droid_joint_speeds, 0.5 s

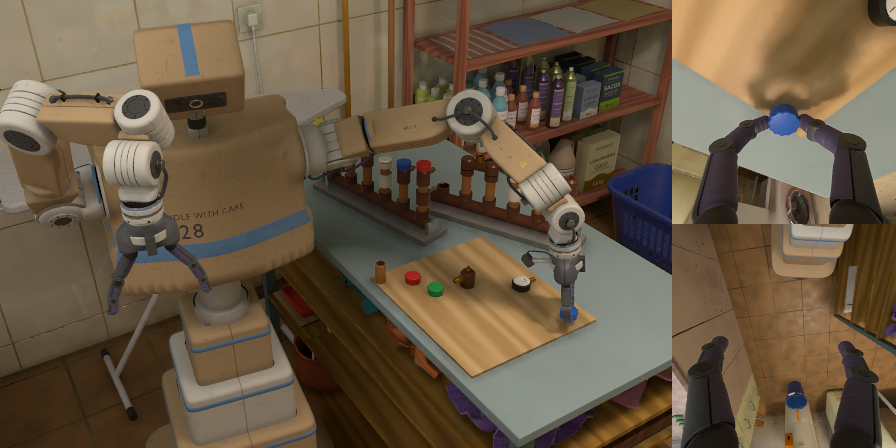R joints 149 4 -120 78 -84 60 61, 384 -143 1116, 0 0 -100, 0 100 0, 126, tips 0 -74 146, 0 74 147. L joints -49 125 7 69 -43 27 66, 390 660 839, 11 14 -98, -78 63 0, 28, tips 0 23 145, 0 -22 146. Torso joints 426. Base. Camera 1363 -180 1826, -80 28 -53, 35 94 -4

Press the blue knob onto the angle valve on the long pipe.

[0.00, 0.00, 0.00, -0.01, 0.00, 0.00, 0.00, 0.00, 0.000, 0.000, 0.000, 0.000, 0.000, 0.000, 1.11, -0.21, -0.70, 0.26, -0.35, 0.04, -0.72, 0.90, 0.000, -0.019, -0.017, 0.000, 0.023, -0.032, 0.000, 0.000, 0.000, 0.000]
